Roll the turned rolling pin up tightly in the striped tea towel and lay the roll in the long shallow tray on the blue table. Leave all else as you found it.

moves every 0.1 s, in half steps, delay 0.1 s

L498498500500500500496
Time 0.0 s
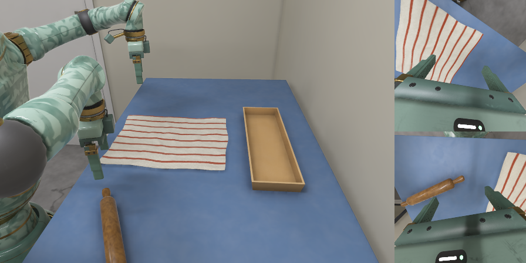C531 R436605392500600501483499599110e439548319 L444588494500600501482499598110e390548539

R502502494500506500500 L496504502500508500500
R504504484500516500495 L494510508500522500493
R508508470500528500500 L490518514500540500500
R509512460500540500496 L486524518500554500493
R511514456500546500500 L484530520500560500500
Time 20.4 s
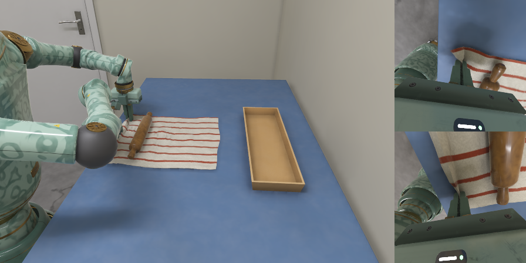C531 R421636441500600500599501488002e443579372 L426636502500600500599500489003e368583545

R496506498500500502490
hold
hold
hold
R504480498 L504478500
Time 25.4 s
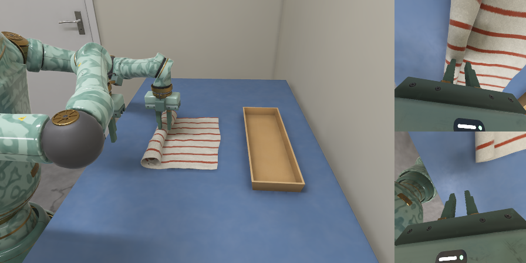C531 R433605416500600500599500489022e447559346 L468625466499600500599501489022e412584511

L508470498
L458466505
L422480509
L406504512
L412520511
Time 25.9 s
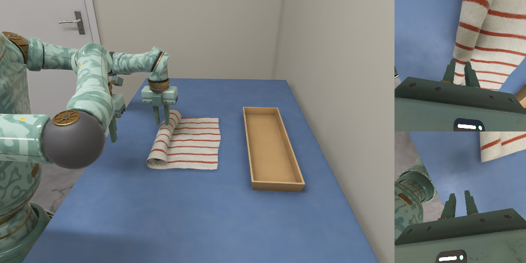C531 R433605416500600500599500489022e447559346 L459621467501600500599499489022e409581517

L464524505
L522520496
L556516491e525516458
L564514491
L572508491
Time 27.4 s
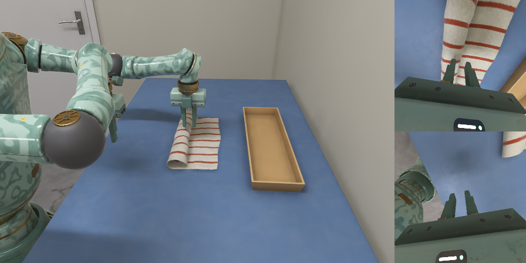C531 R433605416500600500599500489022e447559346 L483621465500600500599500489022e420579497

L410500509
L440502505
hold
L496500500
hold
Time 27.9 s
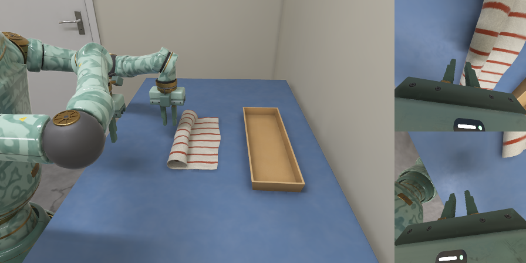C531 R433605416500600500599500489022e447559346 L471621466501600500599500489022e414582508

hold
L496498502 B501500499
L490498504500498500500 B502501496
L486500510500496500500 B504501493
L480500514500496500500 B505502490
L476500517500494500500 B507502488
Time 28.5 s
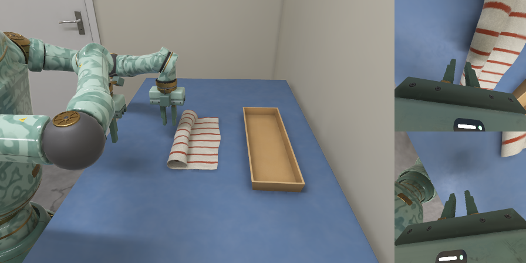C531 R435605415500600500599500487022e447559344 L471621466500600500599500489022e416582511

L473500519500494500500 B509502485
L469500523500494502500 B510503483
L465500526500492502500 B510503481
L460498529500492500500 B511503479
L456498530500492500500 B512503478
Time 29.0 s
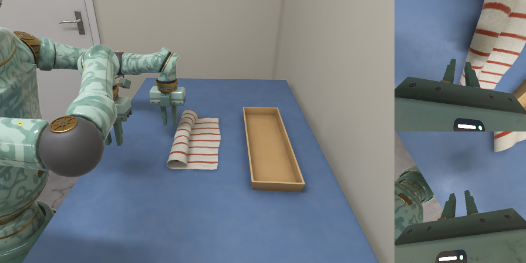C531 R439605412500600500598500482022e448559341 L471621466500600500599500489022e420582516

L457500528500490502500 B513504477
L457500531500490502500e470502538 B513504477
L456498532500492500500 B514504477
L456498531500492500500 B514504477
L458500529500490502500 B513504477
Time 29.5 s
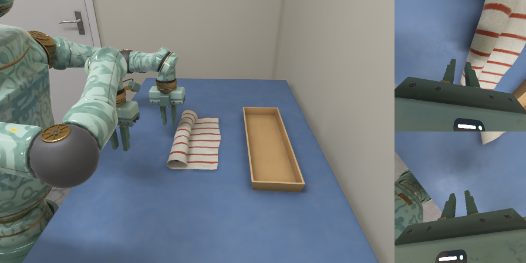C531 R445605406500600500596500474022e448559334 L471621466501600500599499489022e428582523

L458500528500490502500 B512503478
L461498526500492500500 B511503479
L464498524500494500500 B510503481
L467500524500494502500 B510503483
L470500522500494502500 B509502485
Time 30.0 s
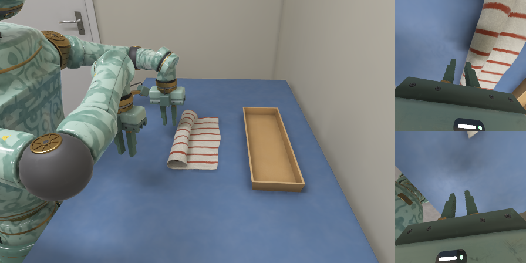C531 R450605400500600500594500466022e448559328 L471621466501600500599499489022e435580528

L477500516500494500500 B507502487
L480498512500496500500 B506502489
L484498509500498500500 B504501493
L492500507 B502501496
hold
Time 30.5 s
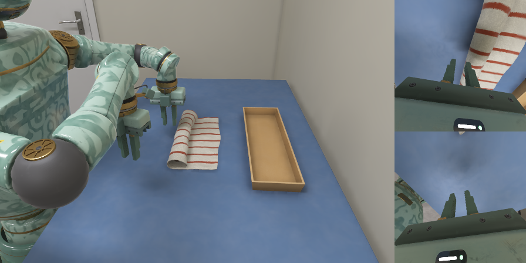C531 R453605397500600500593500462022e447559325 L471621466500600500599500489022e439578530

hold
hold
hold
E503498
E521490
E551475
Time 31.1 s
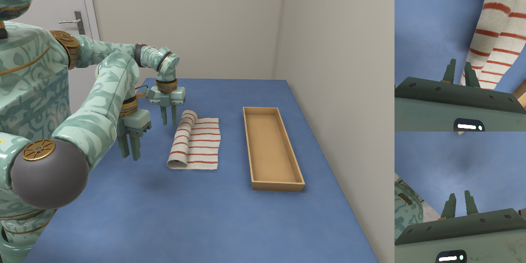C531 R453605397500600500592500462022e447559325 L471621466500600500599500488022e439578530

E584460
E603450
E603450
E582460
hold
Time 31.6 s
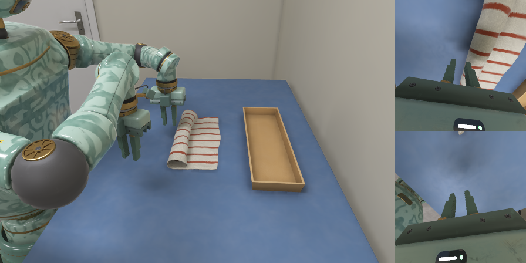C531 R453605397500600500592500462022e447559325 L471621466500600500599500488022e439578530

hold
hold
hold
hold
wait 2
L485508502
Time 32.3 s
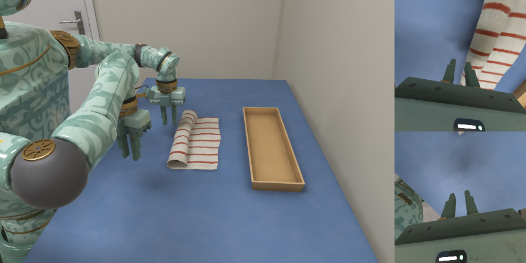C531 R453605397500600500592500462022e447559325 L471621466500600500599500488022e439578530

L478516504500498500500
L504520501
L538518496
L558516491
L564512493
